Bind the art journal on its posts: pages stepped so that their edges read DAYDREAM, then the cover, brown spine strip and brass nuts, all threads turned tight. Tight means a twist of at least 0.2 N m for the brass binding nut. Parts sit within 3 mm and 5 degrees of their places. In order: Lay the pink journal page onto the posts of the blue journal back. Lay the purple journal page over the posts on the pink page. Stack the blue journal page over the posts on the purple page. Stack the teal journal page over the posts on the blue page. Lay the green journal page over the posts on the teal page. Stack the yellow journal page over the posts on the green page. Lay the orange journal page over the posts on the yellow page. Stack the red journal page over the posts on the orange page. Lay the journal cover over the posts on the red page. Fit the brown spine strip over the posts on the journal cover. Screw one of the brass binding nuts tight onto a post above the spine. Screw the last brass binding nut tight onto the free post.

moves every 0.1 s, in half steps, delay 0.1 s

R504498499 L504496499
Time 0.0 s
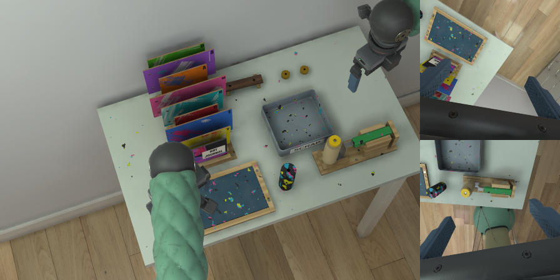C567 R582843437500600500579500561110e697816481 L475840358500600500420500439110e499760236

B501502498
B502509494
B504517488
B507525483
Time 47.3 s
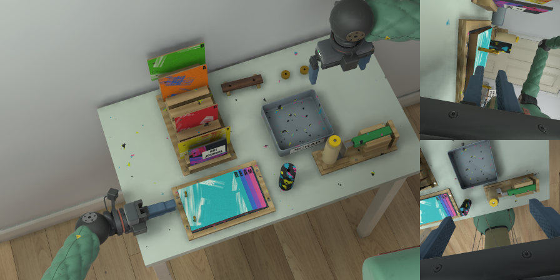C567 R562843438500600500595500530110e685817441 L462916386593515535518402495019e392847258

L483476568534500515500
L481476566534498515500
L481474568537498513500e494504556
L481476566537498513500
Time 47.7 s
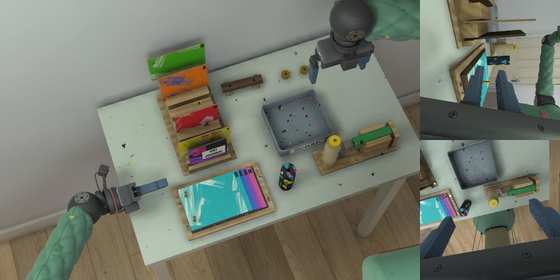C567 R562843438500600500595500530110e685817441 L457912401591514539527409470019e391848267

L483474568535498513500
L483476566535498513500
L481474568534498515500
L481474568534498515500
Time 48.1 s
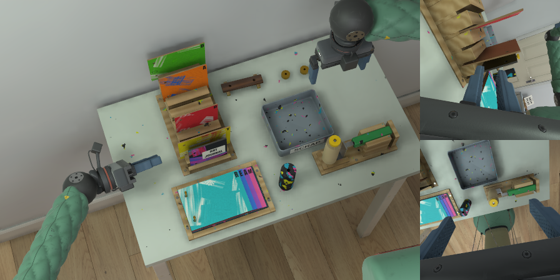C567 R562843438500600500595500530110e685816441 L453907417589512543536423447019e390850277

L481474566535498513500e502512563
L483474566537500513500
L481474566537498513500
L481476566535498513500
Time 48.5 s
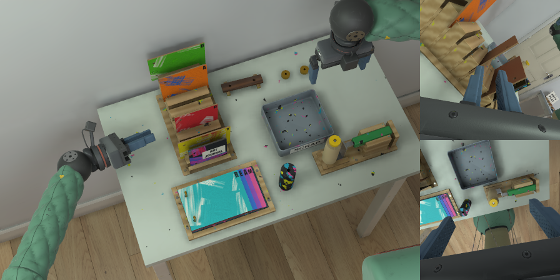C567 R562843438500600500595500530110e685816441 L448902432588509547543444429019e391852287

L481474568534498515500
L483474566534498515500
L483474564535498513500e511518568
L483474566535498513500
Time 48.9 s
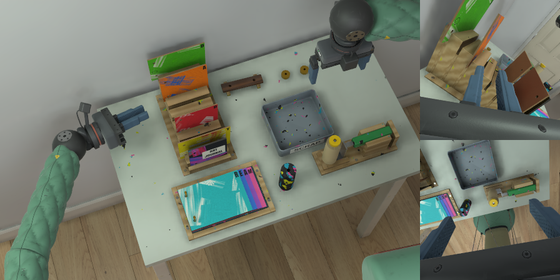C567 R562843438500600500595500530110e685816441 L444897447587505549548469418019e392856298

L481472566535498513500
L483474564535498513500
L493476566535500513500
L505476565531498512500e522522576
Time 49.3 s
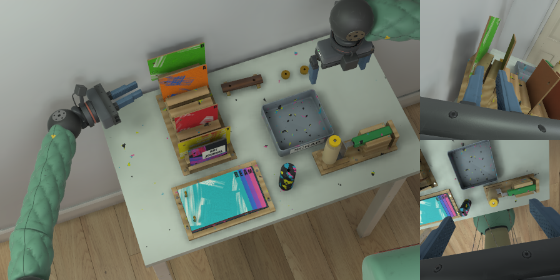C567 R562843438500600500595500530110e685816441 L440892462587500550550497413019e395860311

L525482550519498509500e518514559
L544490530510498503500e514512542
L552494519
L548494515500500500500
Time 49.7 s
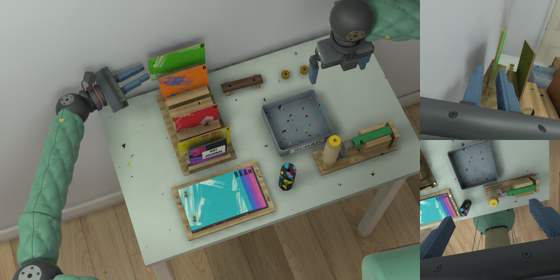C567 R563843438500600500595500530110e685816441 L448890470586498551551507414019e398862318

L531496508
hold
hold
L502496498
L504496499500500500481
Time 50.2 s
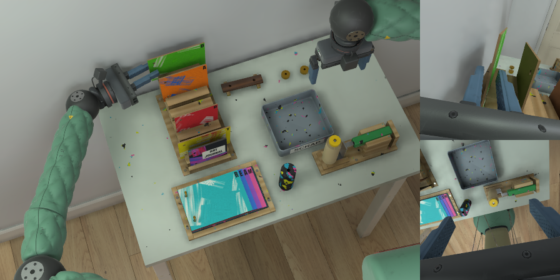C567 R562843438500600500595500530110e685816441 L451890472586498551551506414019e398862319

hold
hold
hold
L498494498
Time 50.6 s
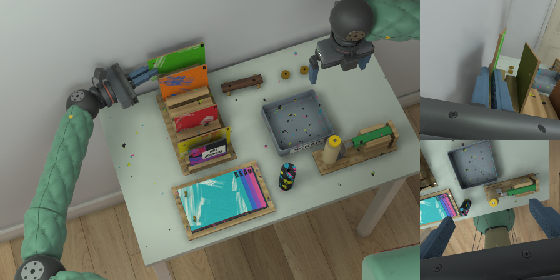C567 R563843438500600500595500530110e685816441 L452890472587498550550506414005e398862320

L485480494
L469464488
L462456485
L464454485
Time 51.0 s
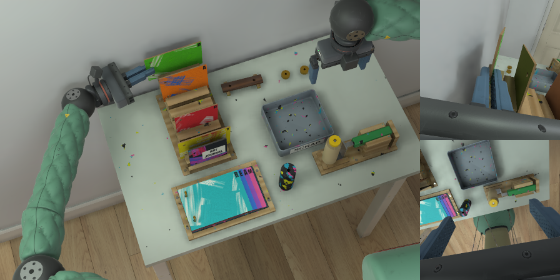C567 R563843438500600500595500530110e685816441 L447886470587499549549506413005e397859318

L467440487
L475424491e495474493
L491410489e495464495
L501404490
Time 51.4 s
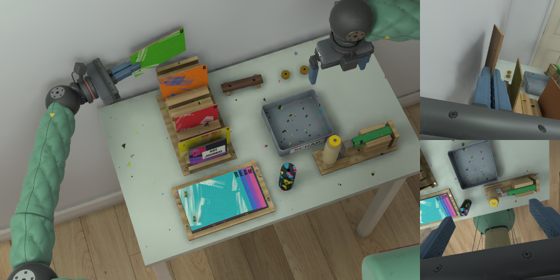C567 R562843438500600500595500530110e685816441 L441873467586498551551506414002e395853313

L505436493
hold
hold
hold
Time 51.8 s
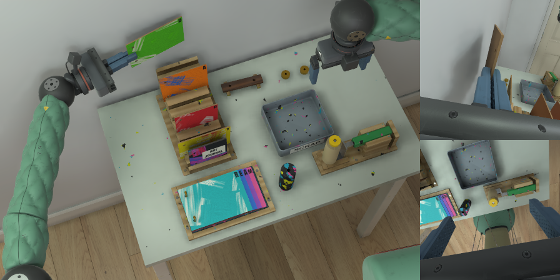C567 R563843438500600500595500530110e685817441 L442863466586498551551506414002e394850312

hold
hold
hold
L504494499
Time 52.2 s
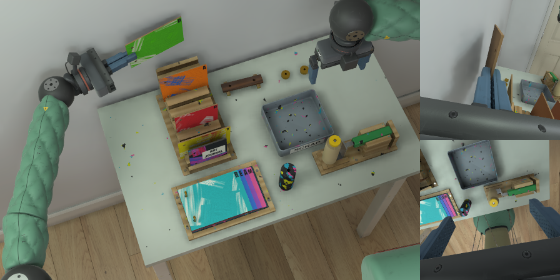C567 R562843438500600500595500530110e685816441 L441863466586498551551506414002e394850312

hold
L502496498
hold
hold
L516496470488510496500
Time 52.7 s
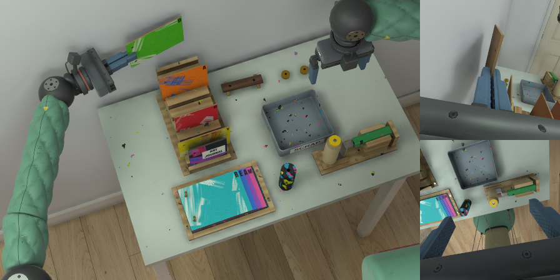C567 R562843438500600500595500530110e685817441 L441863466586498551551506414002e394850312

L528496441477520491500
L530498429473522488500e497490492
L532500430471520488500e497490490
L532506430469516490500e495490477
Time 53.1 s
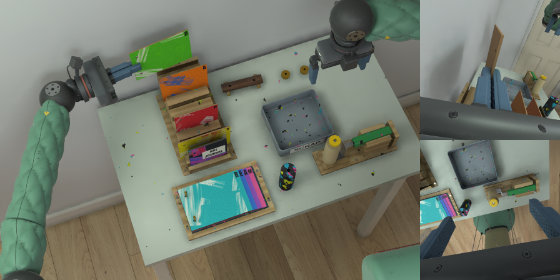C567 R562842438500600500595500530110e685816441 L446863455592500539539488409002e393847305

L530516427465510489500e494496471
L530522431465504489500e493498461
L532524432465500489500
L532526430463500491500
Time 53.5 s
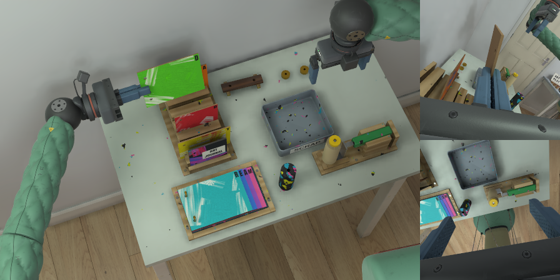C567 R562843438500600500595500530110e685817441 L452868440594501534532462413002e391845294

L530526429463500491500
L529528433465498491500
L531528434465498489500
L532526432463498489500e499496460
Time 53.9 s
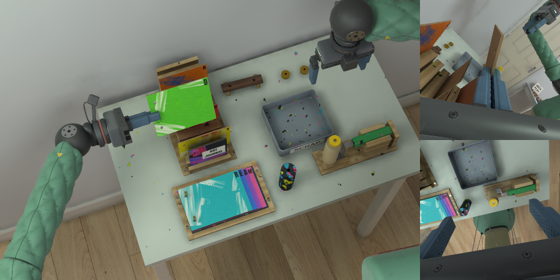C567 R563843438500600500595500530110e685817441 L459874425594504535529438428002e390845281

L530528429463498491500e500490458
L530526431465500491500
L530528431465500491500
L530528431463500491500
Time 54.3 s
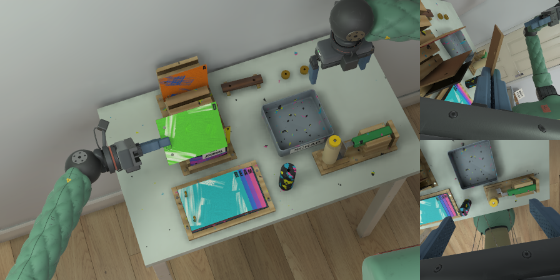C567 R563843438500600500595500530110e685817441 L465881410594506534525418448002e390844269

L530526431463498491500
L529530433465498491500
L529538437465498493500
L526550445464498497500
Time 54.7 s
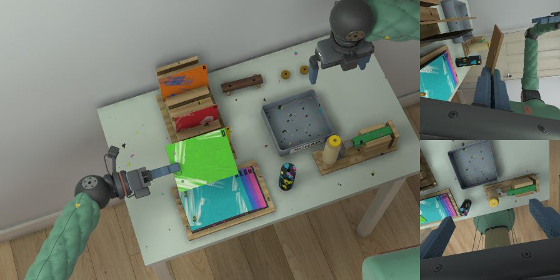C567 R562843438500600500595500530110e685817441 L471888395594510534519406473002e391844258

L520564454464496501500
L517578464465496505500
L512582473468496510500
L508570485479496509500
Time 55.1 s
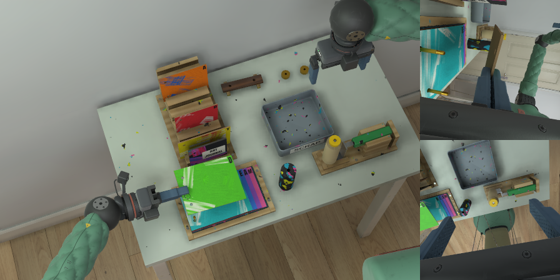C567 R563843438500600500595500530110e685817441 L474904386592520533521402500002e392845255

L505552493489498505500e494502527
L503526496496500501500
hold
hold
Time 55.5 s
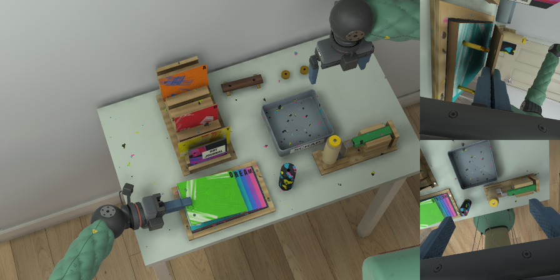C567 R562843438500600500595500530110e685817441 L475914385591525532524403508002e392845257

hold
hold
hold
L502498500
hold
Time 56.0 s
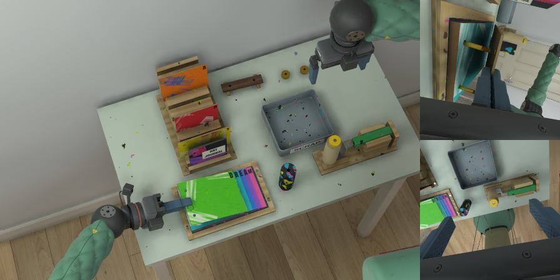C567 R562843438500600500595500530110e685817441 L475914385591525532524403508002e392845257

hold
hold
L502500498500500498500
L503504496501500496500
L502508498503500494500
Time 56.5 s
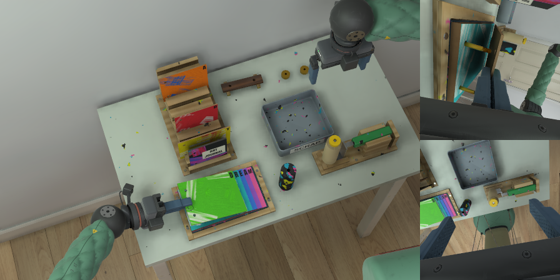C567 R563843438500600500595500530110e685817441 L475914385592524532522403508002e392845258

L500510498503500492500
L502514498504500488500
L502514498504500488521
L502506498503500492500
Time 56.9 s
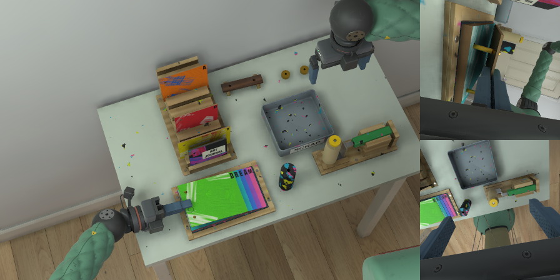C567 R562843438500600500595500530110e685817441 L475918385593516532515401506002e391847261

L502500498
hold
hold
hold
L477496491
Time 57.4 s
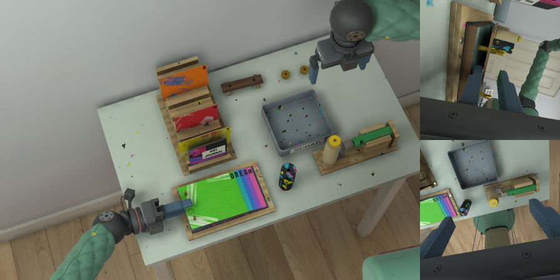C567 R563843438500600500595500530110e685817441 L475918384593514533514401505023e391847261

L452494483502500502493
L444492482508500503500
L453492492516500504500
L471492508523502507500
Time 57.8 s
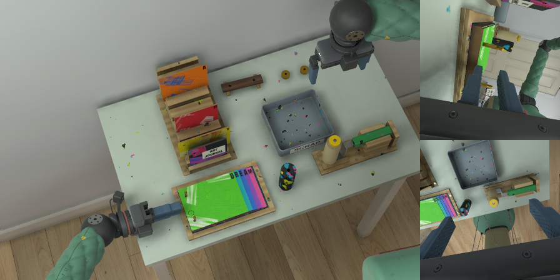C567 R562843438500600500595500530110e685817441 L465917382593515533515401501016e392846255

L487492522531504508500
L498492528535504511500
L500490528537502511500
L498490528537502511500
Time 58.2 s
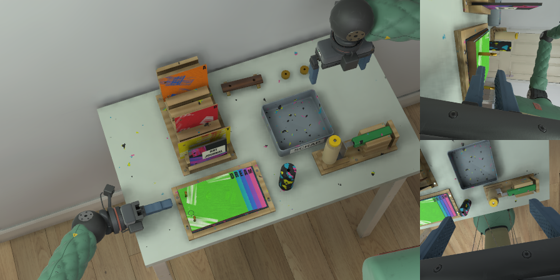C567 R562843438500600500595500530110e685817441 L462916387593513534521405477016e391847259

L498490526535502509500
L500490526535502509500
L500492528535502511500
L498490528535502511500e497506540
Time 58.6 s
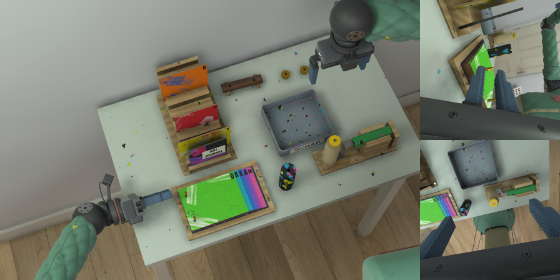C567 R562843438500600500595500530110e685817441 L461915393593510536527416453016e391849264

L498490526535504511500
L500490528537504511500
L498492526535502511500
L498490526535502509500
